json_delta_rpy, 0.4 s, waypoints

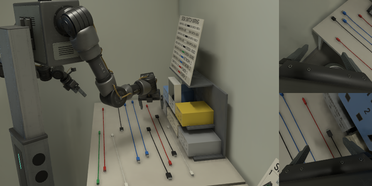R 567 -118 883, 33 27 -91, 67 -74 3, 110. L 335 320 928, 61 0 -79, 0 -100 0, 110. Base. Camera -510 -1403 1486, 58 76 -29, 78 -62 -5

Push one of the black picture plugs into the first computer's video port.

{"right": {"position": {"x": -7.2, "y": 3.9, "z": -2.1}, "rotation": {"roll": 0.8, "pitch": 0.9, "yaw": 1.5}}, "left": {"position": {"x": -2.1, "y": -0.4, "z": 1.1}, "rotation": {"roll": 0.0, "pitch": -0.2, "yaw": 0.0}}, "base": {"forward": -0.6, "left": 0.0, "turn_left": 0.0}}
